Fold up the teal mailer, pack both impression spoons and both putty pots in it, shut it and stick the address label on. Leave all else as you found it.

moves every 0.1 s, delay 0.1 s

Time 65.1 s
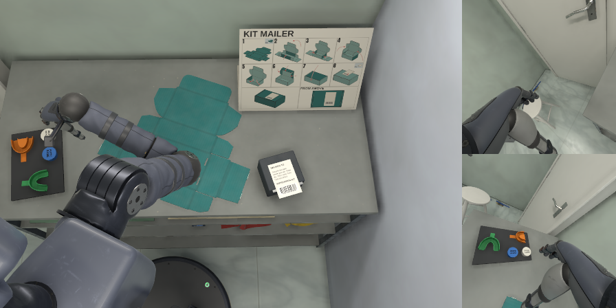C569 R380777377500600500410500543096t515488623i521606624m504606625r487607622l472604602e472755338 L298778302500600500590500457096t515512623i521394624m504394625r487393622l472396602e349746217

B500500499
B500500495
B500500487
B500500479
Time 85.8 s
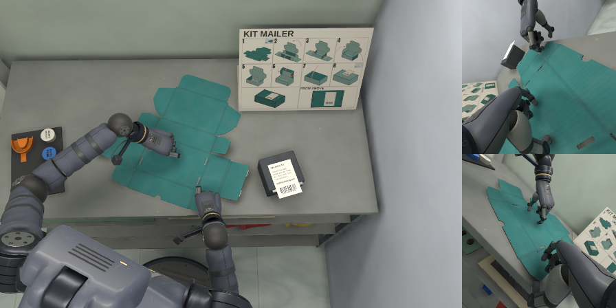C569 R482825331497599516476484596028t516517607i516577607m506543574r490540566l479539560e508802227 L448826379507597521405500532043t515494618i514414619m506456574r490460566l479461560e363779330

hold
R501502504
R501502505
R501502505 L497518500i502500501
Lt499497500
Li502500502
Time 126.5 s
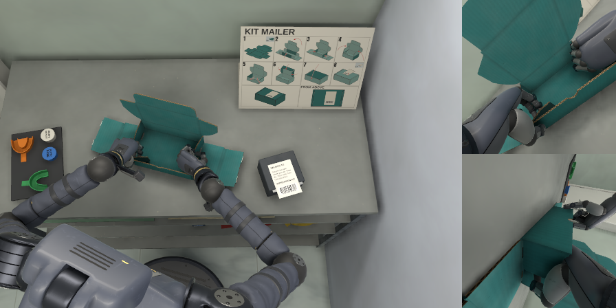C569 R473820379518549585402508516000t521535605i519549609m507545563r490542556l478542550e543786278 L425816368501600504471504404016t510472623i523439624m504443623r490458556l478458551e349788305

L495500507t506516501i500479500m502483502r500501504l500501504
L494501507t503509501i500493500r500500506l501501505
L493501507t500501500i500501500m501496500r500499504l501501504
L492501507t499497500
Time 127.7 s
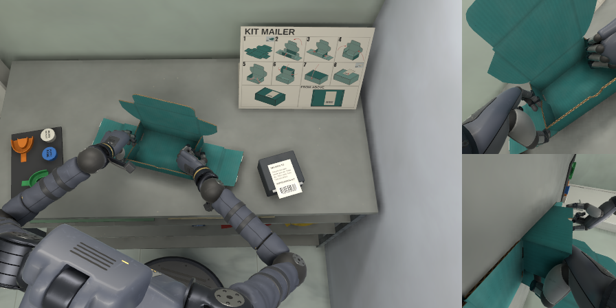C569 R473820379518549585402508516000t521535606i519549609m507545563r490542556l478542550e543786278 L418813374501600504471504404041t515480624i523423625m506425624r490460565l478461559e344784306

L498482501i501497500m500496501
L500494501l500500502
L500501502
hold
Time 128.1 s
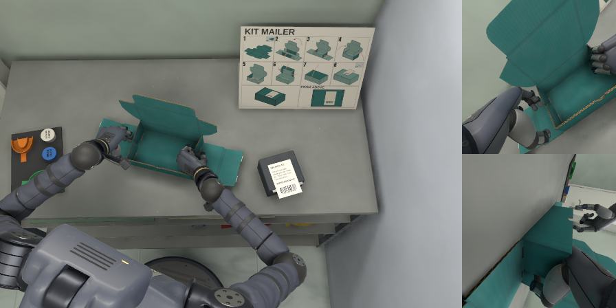C569 R473820378518549585402508516000t521535606i519549609m507545563r490542556l478542550e543786278 L417806374501600504471504404047t515484624i524422625m506422625r490460566l478461560e343782308

hold
hold
hold
L499501502
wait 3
L518498492506501498500
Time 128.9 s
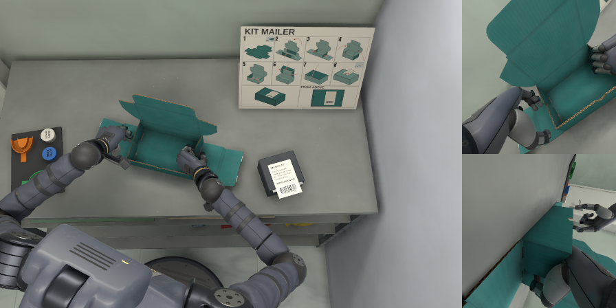C569 R473820379518549585402508516000t521535606i519549609m507545563r490542556l478542550e543786278 L417806374501600504471504404047t515484624i524422625m506422625r490460566l478461560e343782308

L536496482512502496500e516516491
L546497480512502496500e526521492
L546503484508501498500e533522496
L539517490504501499500
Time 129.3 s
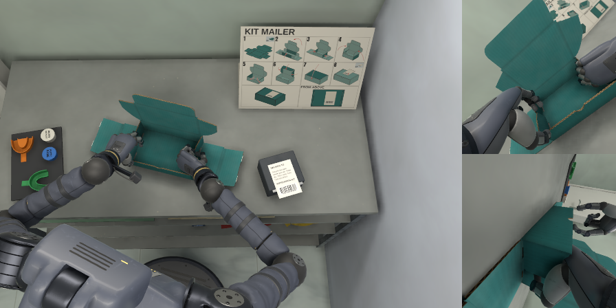C569 R473820378518549585402508516000t521535606i519549609m507545563r490542556l478542550e543786278 L430805368505598516470517406047t515484624i524422625m506422625r490460566l478461560e349788306

L530527496
L517520502
L507507506
R500512500497499500500 L502500508
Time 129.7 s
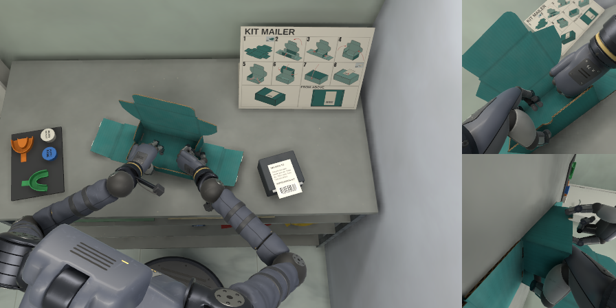C569 R473820378518549585402508516000t521535606i519549609m507545563r490542556l478542550e543786278 L443812365506598520469521407047t515484624i524422625m506422625r490460566l478461560e360794304

R500512501494499501500 L501499508
R500512501495500501500 L500500507t500498500
L500501506
L500501505t500494500
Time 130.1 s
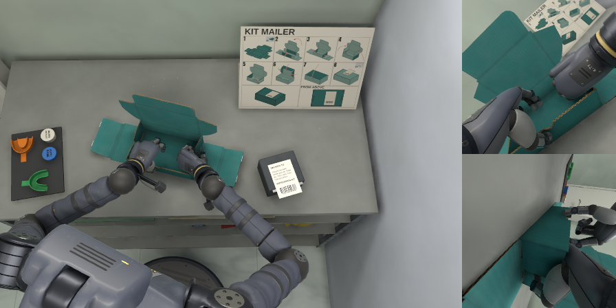C569 R473820379517554583401507516000t520535605i519550609m507545563r490542556l478542550e544784281 L444812367506598520469521407052t515489624i524422625m506422625r490460566l478461560e361794305

hold
R499512500502499499500 L500501504t499492500
R499512500505499498500 Lt499492500
R499513499506500498500 Lt500491500
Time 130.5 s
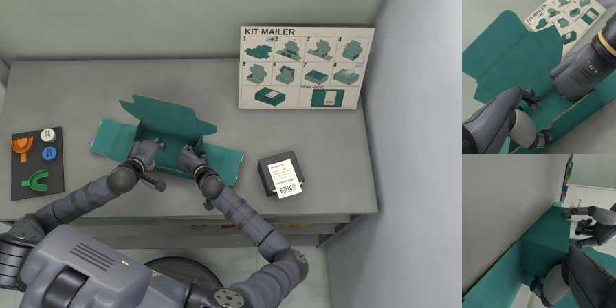C569 R473820379517552584401507516000t520535605i519549609m507545563r490542556l478542550e544784280 L444812368506598520469521407051t515488624i524422625m506422625r490460566l478461560e361794306

R500513499505500498500
Lt500490499
L499501503t500489499
L498502498t500489499
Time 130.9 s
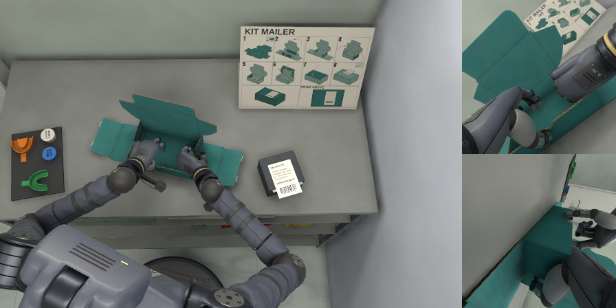C569 R473820379518548586402508516000t521535606i519549609m507545563r490542556l478542550e543786278 L444812368506598520469521407051t515488625i524422625m506422625r490460566l478461560e362794306

L495501494t500489499
L487489498499500499500
L477477506498501499500
L466482516497502498500t500498500
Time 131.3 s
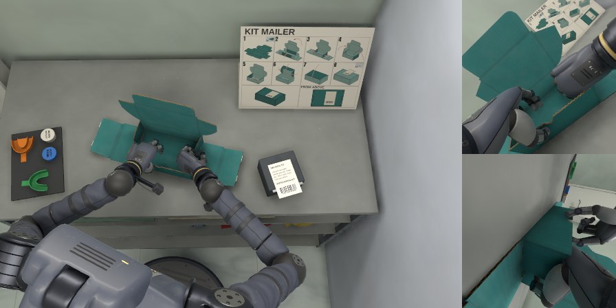C569 R473820379518548586402508516000t521535606i519549609m507545563r490542556l478542550e542786278 L441810366507598520469521407043t515480624i524422625m506422625r490460566l478461560e359793304

L460494522496503498500t499499500
L457502524495504497500t500505500e456470500
L458505526496504497500t500506500e459468500
L463509529496503497500t500506500
